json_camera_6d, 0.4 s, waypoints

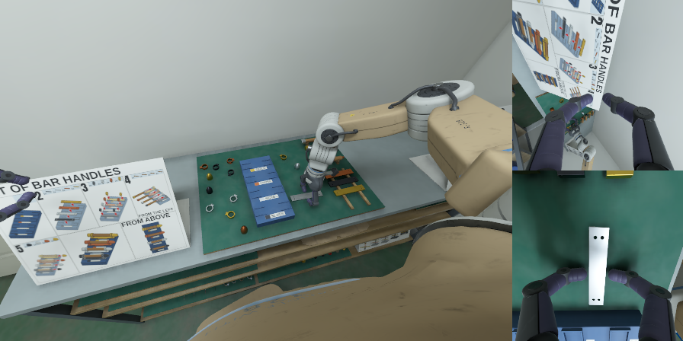R 192 100 714, -1 66 75, 20 74 -65, 29, tips 0 -23 130, 0 22 131. L -439 35 348, 22 -10 97, -33 -94 -2, 14, tips 0 16 146, 0 -15 147. Base. Head -26 49. Camera 1416, 0 -66 -75
{"right": {"position": [0.192, 0.100, 0.714], "rotation": [0.980, -0.145, 0.134, 0.197, 0.736, -0.647], "gripper": 0.029, "thumb": [0.000, -0.023, 0.130], "index": [0.000, 0.022, 0.131]}, "left": {"position": [-0.439, 0.035, 0.348], "rotation": [-0.918, 0.320, 0.236, -0.334, -0.942, -0.022], "gripper": 0.014, "thumb": [0.000, 0.016, 0.146], "index": [0.000, -0.015, 0.147]}, "base": [0.000, 0.000, 0.000], "head": [-0.452, 0.850]}

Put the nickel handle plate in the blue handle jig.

{"right": {"position": [0.191, 0.101, 0.715], "rotation": [0.980, -0.144, 0.134, 0.197, 0.737, -0.646], "gripper": 0.017, "thumb": [0.000, -0.018, 0.130], "index": [0.000, 0.015, 0.131]}, "left": {"position": [-0.439, 0.035, 0.348], "rotation": [-0.917, 0.321, 0.237, -0.335, -0.942, -0.022], "gripper": 0.014, "thumb": [0.000, 0.016, 0.146], "index": [0.000, -0.015, 0.147]}, "base": [0.000, 0.000, 0.000], "head": [-0.451, 0.850]}
